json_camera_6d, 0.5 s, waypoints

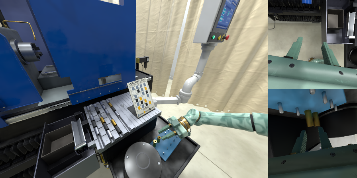R 160 261 508, -86 50 6, 21 47 -86, 31. L -413 136 96, -20 54 82, 92 -18 34, 50. Base. Head -23 29. Camera 543, 0 -88 -48
{"right": {"position": [0.160, 0.261, 0.508], "rotation": [0.462, 0.727, 0.509, 0.213, 0.466, -0.859], "gripper": 0.031}, "left": {"position": [-0.413, 0.136, 0.096], "rotation": [-0.335, -0.822, 0.461, 0.921, -0.182, 0.344], "gripper": 0.050}, "base": [0.000, 0.000, 0.000], "head": [-0.399, 0.499]}

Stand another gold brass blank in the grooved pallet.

{"right": {"position": [0.158, 0.295, 0.529], "rotation": [0.463, 0.724, 0.511, 0.214, 0.469, -0.857], "gripper": 0.031}, "left": {"position": [-0.413, 0.136, 0.096], "rotation": [-0.335, -0.821, 0.461, 0.921, -0.182, 0.344], "gripper": 0.050}, "base": [0.000, 0.000, 0.000], "head": [-0.399, 0.499]}
